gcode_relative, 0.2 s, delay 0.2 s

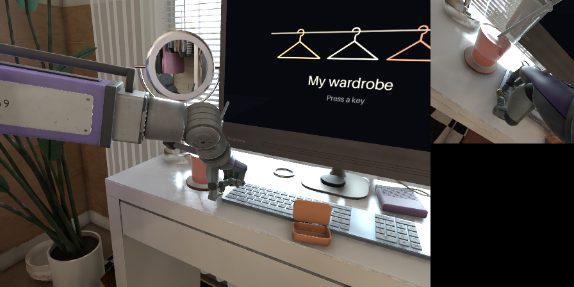R 118 -562 20, 3 0 -100, 72 -69 2, 0, tips 18 33 104, 18 62 105, 7 33 76, -8 29 68, -17 31 60. Camera -445 -394 335, 92 -25 -30, -26 -97 2

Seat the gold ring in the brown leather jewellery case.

G91 G1 X-9.3 Y-9.2 Z8.0 A-1.7 B-0.1 C-3.9 S0.0
M100 (thumb) 0.0 0.9 -0.6
M100 (index) 0.7 -0.3 -1.2
M100 (middle) 0.0 0.2 -1.2
M100 (ring) 0.1 0.1 -1.3
